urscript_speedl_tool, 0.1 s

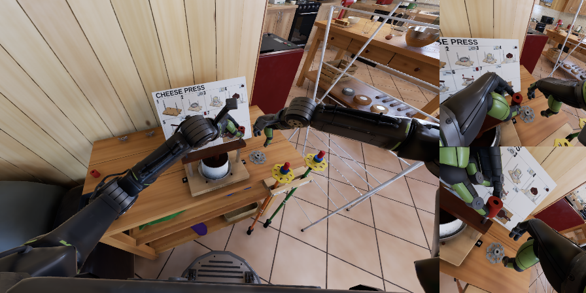R 166 451 434, 2 100 0, -34 0 94, 47, tips 15 16 124, 24 78 125, 7 78 126, -10 40 66, -21 39 60. L 70 390 415, 70 70 16, 21 1 -98, 10, tips 15 -29 124, 16 -62 125, 6 -45 63, -10 -43 55, -22 -42 51. Base. Head 2 49. Camera 603, 0 75 66, 100 0 0

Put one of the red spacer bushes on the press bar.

speedl(in_tool([0.000, 0.000, 0.000, 0.00, 0.00, 0.00]), a=5) # right
rq_move(130) # right
set_thumb([0.000, 0.000, 0.000]) # right
set_index([0.000, 0.000, 0.000]) # right
set_middle([0.000, 0.000, 0.000]) # right
set_ring([0.000, 0.000, 0.000]) # right
set_little([0.000, 0.000, 0.000]) # right
speedl(in_tool([0.000, 0.000, 0.000, 0.00, 0.00, 0.00]), a=5) # left
rq_move(255) # left
set_thumb([0.000, 0.000, 0.000]) # left
set_index([0.000, 0.000, 0.000]) # left
set_middle([0.000, 0.000, 0.000]) # left
set_ring([0.000, 0.000, 0.000]) # left
set_little([0.000, 0.000, 0.000]) # left
set_base([0.000, 0.000, 0.00])
set_head([0.00, 0.00])
